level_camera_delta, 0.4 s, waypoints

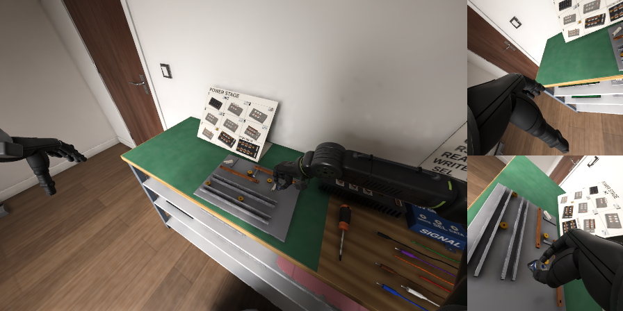R 163 430 348, 1 100 0, -58 1 81, 7, tips 13 25 104, 14 51 106, 6 38 53, -9 36 47, -18 35 43. L -376 259 242, 0 100 0, 13 0 -99, 81, tips 13 10 103, 18 -89 104, 3 -90 105, -11 -90 102, -24 -88 86. Base. Camera 543, 0 65 76, 100 0 0

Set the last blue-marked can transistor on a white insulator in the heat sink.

R650500545500503500493t502512496i502487496m500500500r500500500l500500500 L501500500500500500500 B500500500
